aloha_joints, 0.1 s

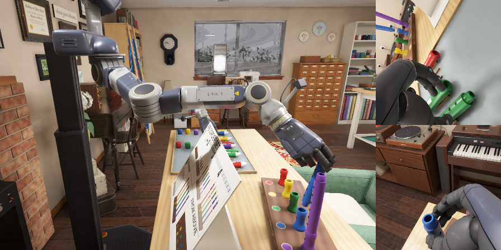R joints 64 77 -72 43 39 -51 99, 604 -708 236, 66 -2 -76, -13 -99 -9, 17, tips 15 29 124, 24 61 125, 6 61 125, -10 43 56, -22 42 51. L joints 9 50 -66 60 77 -51 -82, 549 -95 64, 39 -17 -91, 26 96 -7, 36, tips 15 -21 124, 24 -72 125, 6 -72 125, -10 -40 66, -22 -39 60. Torso joints 676. Base. Camera 128 -1125 496, 26 92 -29, 96 -27 -1
[0.162, 0.879, -1.147, 1.056, 1.343, -0.890, -1.430, 0.37, 0.015, -0.021, 0.124, 0.024, -0.072, 0.125, 0.006, -0.072, 0.125, -0.010, -0.040, 0.066, -0.022, -0.039, 0.060, 1.123, 1.350, -1.255, 0.745, 0.686, -0.894, 1.730, 0.18, 0.015, 0.029, 0.124, 0.024, 0.061, 0.125, 0.006, 0.061, 0.125, -0.010, 0.043, 0.056, -0.022, 0.042, 0.051, 0.676, 0.000, 0.000, 0.000]

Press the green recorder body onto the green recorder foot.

[0.165, 0.878, -1.148, 1.060, 1.340, -0.891, -1.428, 0.37, 0.015, -0.021, 0.124, 0.024, -0.072, 0.125, 0.006, -0.072, 0.125, -0.010, -0.040, 0.066, -0.021, -0.039, 0.059, 1.123, 1.348, -1.254, 0.741, 0.685, -0.891, 1.730, 0.02, 0.017, 0.054, 0.115, 0.022, 0.051, 0.121, 0.005, 0.048, 0.119, -0.010, 0.042, 0.056, -0.021, 0.041, 0.051, 0.676, 0.000, 0.000, 0.000]
